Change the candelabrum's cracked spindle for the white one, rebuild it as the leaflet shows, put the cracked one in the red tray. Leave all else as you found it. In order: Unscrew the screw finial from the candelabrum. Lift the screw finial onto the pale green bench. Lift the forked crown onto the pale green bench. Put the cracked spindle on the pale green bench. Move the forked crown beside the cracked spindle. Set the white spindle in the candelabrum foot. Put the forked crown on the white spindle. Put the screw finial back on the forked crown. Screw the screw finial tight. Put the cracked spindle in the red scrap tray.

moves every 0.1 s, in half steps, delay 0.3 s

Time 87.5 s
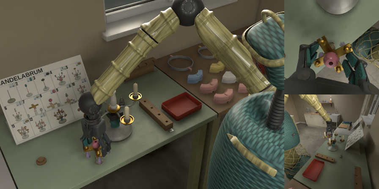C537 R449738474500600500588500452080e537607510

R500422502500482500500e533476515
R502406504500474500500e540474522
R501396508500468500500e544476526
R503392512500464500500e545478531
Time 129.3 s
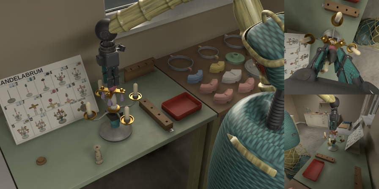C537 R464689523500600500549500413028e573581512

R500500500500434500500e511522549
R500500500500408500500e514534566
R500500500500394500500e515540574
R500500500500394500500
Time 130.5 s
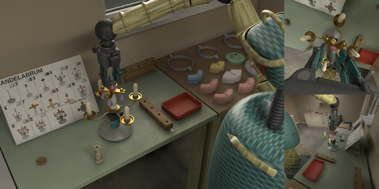C537 R464689523500600500569500572041e578602545

R500500500498394500500
R500500500498394498500e497546534
R500500500500394500500
R498502498500392500500e495544528
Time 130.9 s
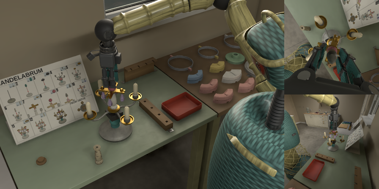C537 R464689523500600500506500600041e579610552

R500500496500392500500
R500500498500394500500e495544526
R500498500498394500500
R500500500498392498500e494540520
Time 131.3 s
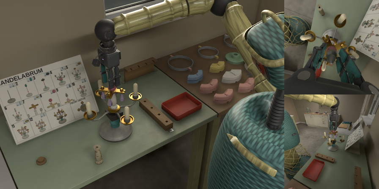C537 R464689523500600500433500574041e578619558

R498500498500392500500
R498502498500392500500e492538517
R500500500500392500500
R500500500498394500500e492538515
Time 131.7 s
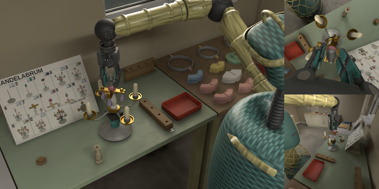C537 R464689523500600500400500504041e577628563

R500500498500394500500
R500500500500402500500e493530509
R500500500500436500500
hold
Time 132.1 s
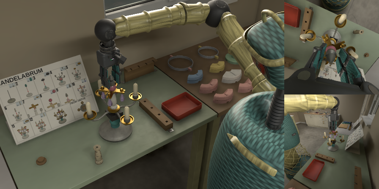C537 R464689523500600500435500424041e576637567

hold
R500498498
hold
hold
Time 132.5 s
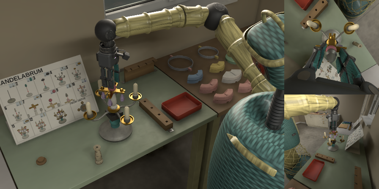C537 R464689523500600500459500409041e575640568

R500500500500514500482
R500500498500536500500e498492496
R500500498500566500500
R498500496500592500500e501476490
R498500496500604500500
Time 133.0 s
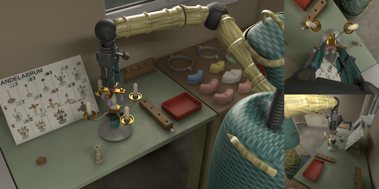C537 R464689523500600500455500411035e575639568

R498500496500608500493e504464484
R498500496502608500504e502466484
R498500496502608500500
R496500496500606500500e502464480
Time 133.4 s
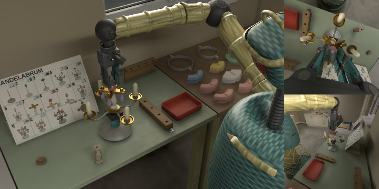C537 R464689523500600500408500462028e577632565

R496500498500608500500
R496500498500608500500e502462478
R496500496500608500500e502462478
R496500498502608500500e501460474
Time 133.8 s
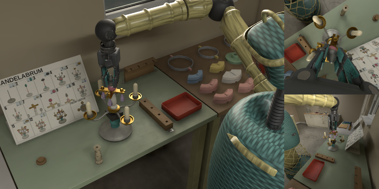C537 R464689523500600500408500539027e578624561

R496500498502608500500
R496500498502608500500e501456470
R496500498502608500500
R496500498502608500500e500454464
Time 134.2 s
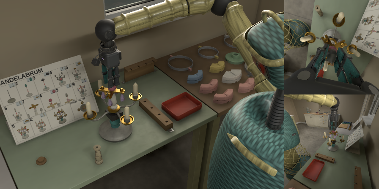C537 R464689523500600500455500589027e578618557

R498500498502608500500
R498500498502608500500e498452456
R498500498502604500500
R498498498502578500500e496466461
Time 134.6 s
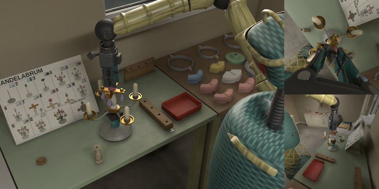C537 R464689523500600499532500595027e578609551

R498498498502552500500
R500500500500490500500
hold
hold
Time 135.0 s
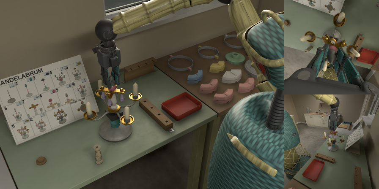C537 R464689523500600499585500552027e578600542

hold
hold
R498500500500498500529
R500498500
